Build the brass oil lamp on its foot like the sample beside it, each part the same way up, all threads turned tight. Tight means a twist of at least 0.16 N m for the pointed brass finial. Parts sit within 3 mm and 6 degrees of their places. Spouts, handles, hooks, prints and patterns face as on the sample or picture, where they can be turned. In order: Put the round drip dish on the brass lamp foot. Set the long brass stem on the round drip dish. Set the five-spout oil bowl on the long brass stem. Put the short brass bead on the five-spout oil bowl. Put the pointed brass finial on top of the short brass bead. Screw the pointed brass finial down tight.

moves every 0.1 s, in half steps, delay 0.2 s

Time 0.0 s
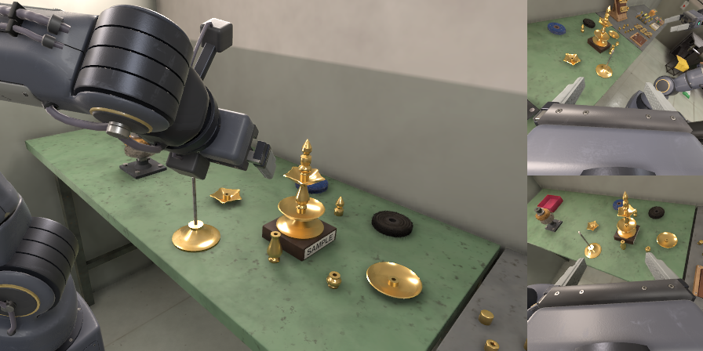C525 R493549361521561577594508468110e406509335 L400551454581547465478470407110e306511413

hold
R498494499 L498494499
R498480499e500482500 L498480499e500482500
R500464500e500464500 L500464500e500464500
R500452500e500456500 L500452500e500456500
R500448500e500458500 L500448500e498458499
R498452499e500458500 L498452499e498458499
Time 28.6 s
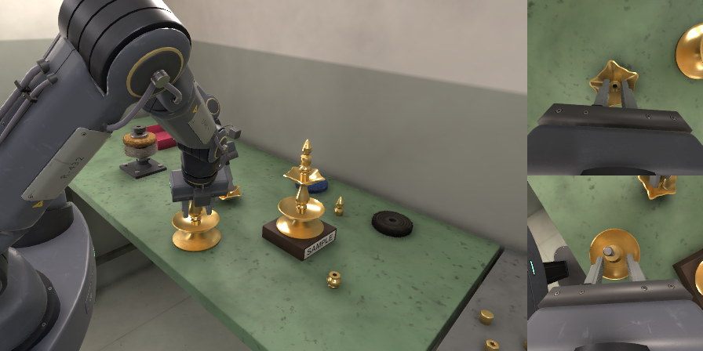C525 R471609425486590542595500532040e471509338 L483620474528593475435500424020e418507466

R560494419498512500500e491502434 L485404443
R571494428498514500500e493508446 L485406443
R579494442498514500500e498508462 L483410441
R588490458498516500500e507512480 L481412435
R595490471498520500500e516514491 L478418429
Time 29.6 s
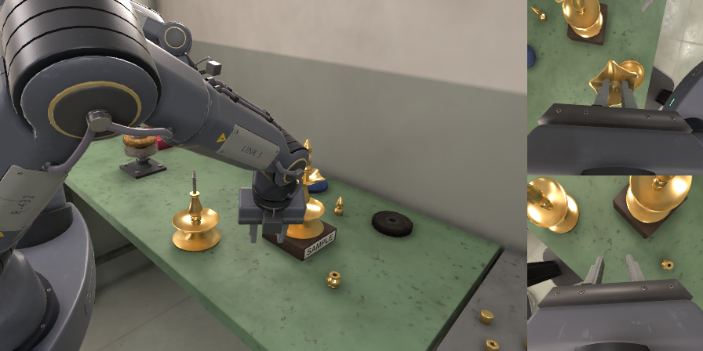C525 R511605397498591541600501504040e471513318 L474576440528593476435500424020e385491452

R593524487496530498500 L491528474
R577536484498528498500 L496518490
R557542481498526498500
R535542482498520498500e520526509
R516532491498514498500e514518503
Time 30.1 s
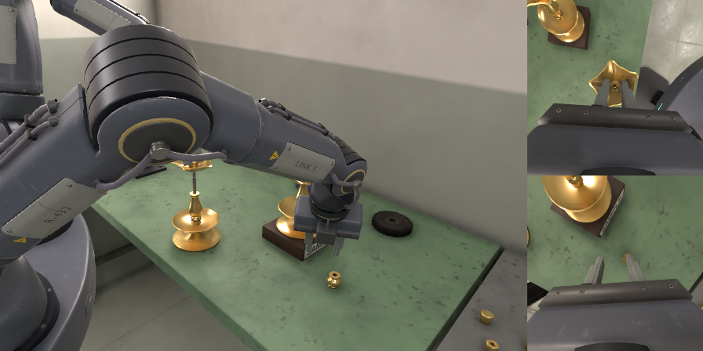C525 R537610394507592538598501479040e480521325 L470580428528593476434500425020e383490450

R506518496e508510504
hold
hold
hold
hold
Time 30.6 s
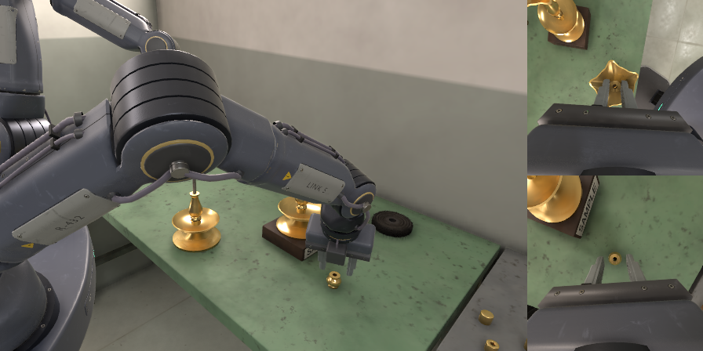C525 R543617392512593536595500468040e483525326 L470580428528593475434500425020e383490450

L498500500
L498502500
L496506500
L496508500
L498510500
L498510500
L498506500
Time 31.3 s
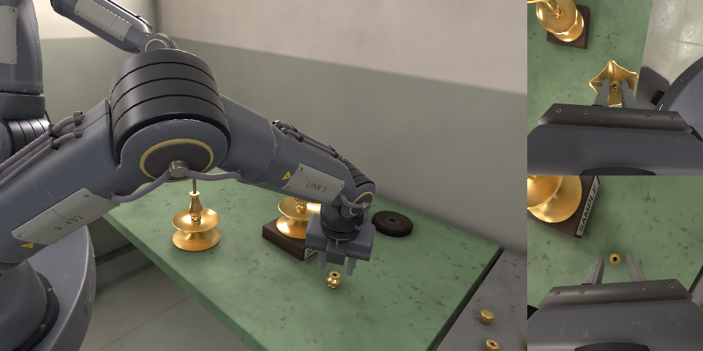C525 R543617392512593536595500468040e483525326 L470582428528593475434500425020e384490450

hold
hold
R496512498 L496510500
R496528498 L498524500
R498536498 L498538500
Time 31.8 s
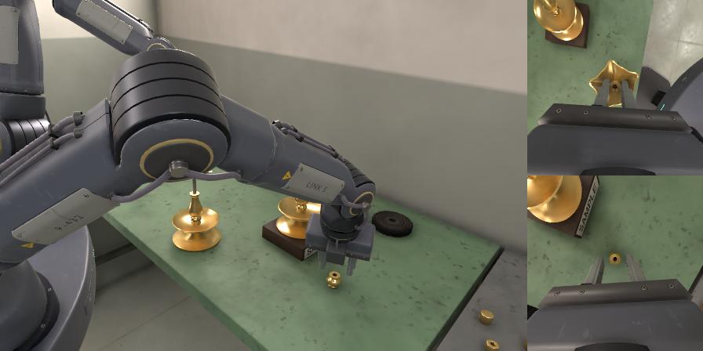C525 R543617392512593536595500468040e483525326 L470583428528593475434500425020e385490450

R500532500 L498544500
R498522500 L496538500
R498514500 L498528500
L498516498
L498510498
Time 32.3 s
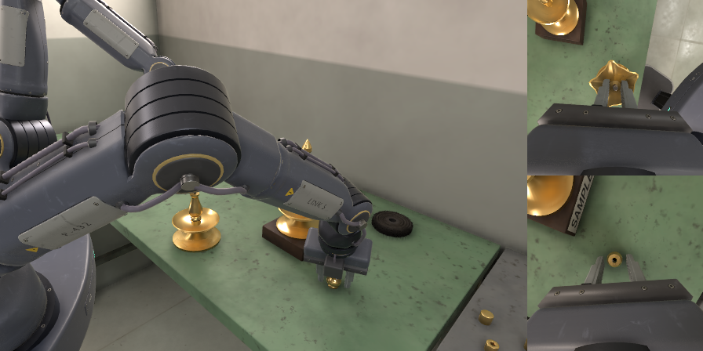C525 R543625391512593536595500468040e486528327 L470593428528593475434500425020e391491449

R498498500
hold
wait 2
R498498500500502500460 L498500500500500500511
hold
R498498500500500500500
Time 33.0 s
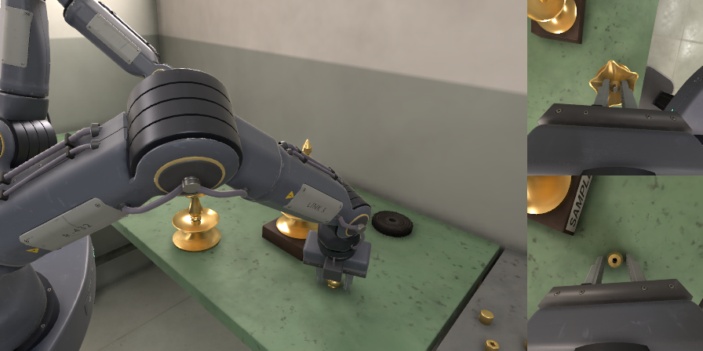C525 R543626391512593536595500468040e486529327 L470596428528593475434500425020e393491449

hold
hold
hold
hold
hold
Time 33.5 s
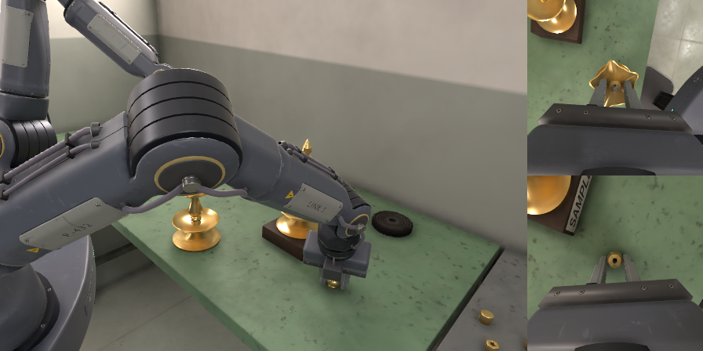C525 R543626391512593536595500468028e486529327 L470596428528593475434500425031e393491449

R488476505500496500500 L492478508500496500500
R475450511500490500500 L489458521500494500500
R455428522500486500500 L492454546500492498500
R437422531500482500500 L502462574500490500500
R428418538500480500500e462452492 L522480587500488500500
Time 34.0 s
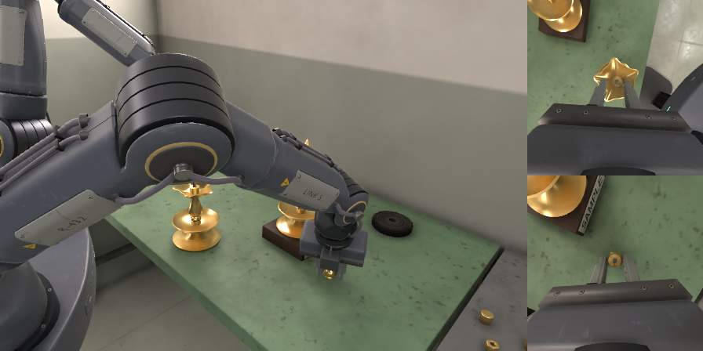C525 R539620393511593536596500472028e484525327 L469590431529593476436500423031e389491450

R424422536500480500500 L542500584500486500500
R426426536500480500500 L558518575500486500500
R422426538500480500500 L566526571500486500500
R418426540500480502500 L567534567502486500500
R420430538500480502500 L563536561502486500500
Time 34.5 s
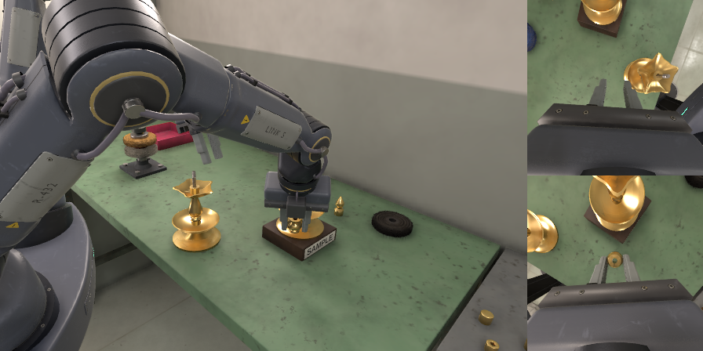C525 R520599403504593537600499490028e473513326 L479589453531593479446499416031e393492452

R418434538500480500500 L557536555500486498500
R416438540500480500500 L545532550500488498500
R410444542500480500500e478484505 L532524538502490498500
R408452545500480500500 L521516527
R404464547502478500500 L511508513500496500500
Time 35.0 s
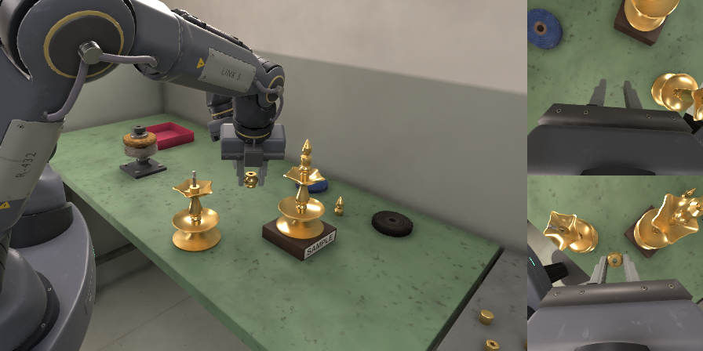C525 R498581414497593537600500509028e463504327 L494599469533593483456500410031e413499455

R404478547502478502500
R412498544500480502500
R428518536500484500500
R451528524500486500500 L498498500
R475530511500490500500
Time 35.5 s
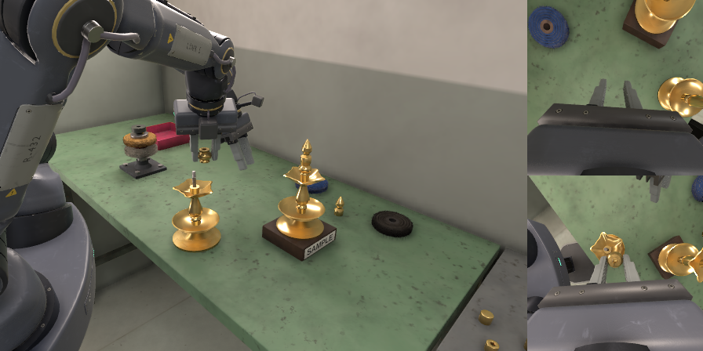C525 R474576426490593536596500527028e459501331 L496600471534593484459500409031e417501456

R492518502
hold
hold
hold
R498500498
R498504500
